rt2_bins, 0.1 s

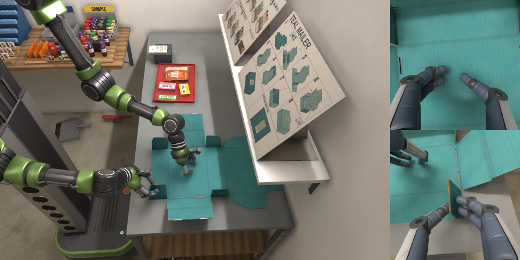R 402 -180 884, 58 0 -81, 0 -100 0, 6, tips 0 -11 146, 12 11 147, -12 12 147. L 557 -64 840, 35 1 -94, -17 -98 -7, 25, tips 0 18 143, 12 -24 146, -12 -25 144. Base. Camera 517 -656 1806, 6 64 -77, 100 -6 2

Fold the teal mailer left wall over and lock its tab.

0 128 128 128 128 128 128 255 128 129 128 128 127 128 128 127 128 128 128 128 128 128 128 190 128 128 128 128 128 128 128 128 128 128 128 128
